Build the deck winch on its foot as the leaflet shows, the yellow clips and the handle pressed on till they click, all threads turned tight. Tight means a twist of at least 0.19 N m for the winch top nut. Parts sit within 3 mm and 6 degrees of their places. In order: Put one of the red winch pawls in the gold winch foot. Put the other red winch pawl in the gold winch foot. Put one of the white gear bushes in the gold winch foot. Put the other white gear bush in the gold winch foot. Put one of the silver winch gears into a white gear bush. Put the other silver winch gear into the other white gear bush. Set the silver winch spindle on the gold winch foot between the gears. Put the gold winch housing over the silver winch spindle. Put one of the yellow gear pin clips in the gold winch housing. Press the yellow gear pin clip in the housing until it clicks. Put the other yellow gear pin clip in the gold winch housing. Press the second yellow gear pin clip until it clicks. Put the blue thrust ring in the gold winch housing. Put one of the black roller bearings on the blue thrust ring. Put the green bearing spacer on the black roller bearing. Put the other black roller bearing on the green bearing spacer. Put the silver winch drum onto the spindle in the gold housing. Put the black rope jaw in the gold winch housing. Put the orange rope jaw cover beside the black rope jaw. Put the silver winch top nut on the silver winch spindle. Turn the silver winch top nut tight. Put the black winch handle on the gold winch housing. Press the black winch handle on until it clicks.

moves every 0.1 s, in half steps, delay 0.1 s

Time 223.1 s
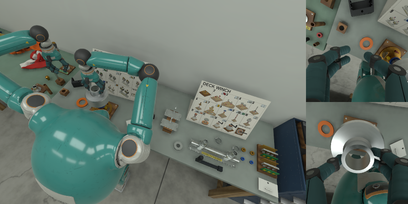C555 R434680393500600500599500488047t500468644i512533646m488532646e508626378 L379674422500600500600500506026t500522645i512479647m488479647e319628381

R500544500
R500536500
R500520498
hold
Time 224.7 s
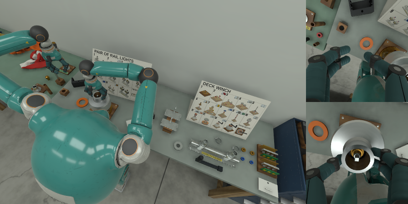C555 R434695393501600501599499488047t500468644i512533646m488532646e508634380 L379674422500600500600500506026t500522645i512479647m488479647e319628381

hold
R500504498
R498514498
R498524498t500541482i500464487
R500532500502500500500
R502540498
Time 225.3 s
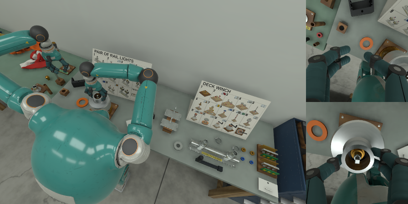C555 R434698393501600501599500488047t500468644i512533646m488532646e508636381 L379674422500600500600500506026t500522645i512479647m488479647e319628381

R500542498
R500530500
R498516500
R500506500
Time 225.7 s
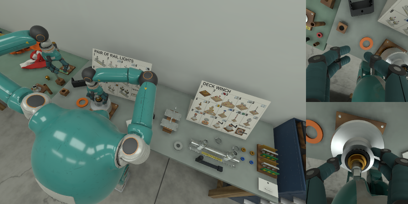C555 R434707393500600501599500488047t500468644i512533646m488532646e508641382 L379674422500600500600500506026t500522645i512479647m488479647e319628381

R500502500
hold
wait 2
Lt500507503i500492503m500492502
Lt500525505i500475505m500475504
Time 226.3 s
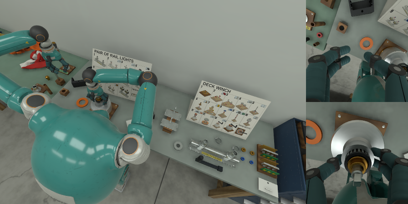C555 R434708393500600501599500488047t500468644i512533646m488532646e508641382 L379674422500600500600500506026t500522645i512479647m488479647e319628381

Lt500538503i500458502m500463502
Lt500542498i500457497m500456497
Li500469495m500468495
Lt500518496m500481496
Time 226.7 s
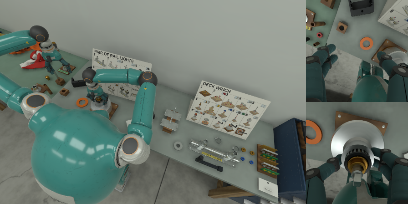C555 R434708393500600501599500488047t500468644i512533646m488532646e508641382 L379674422500600500600500506096t500557650i512442651m488445651e319628381

Li500493498
hold
R500500500t500532488i500472491m500474492 L499502504t500497499i500504500m500504500
Rt500511497i500490498m500491498 L502518523500498500500t500489500i500512500m500512500
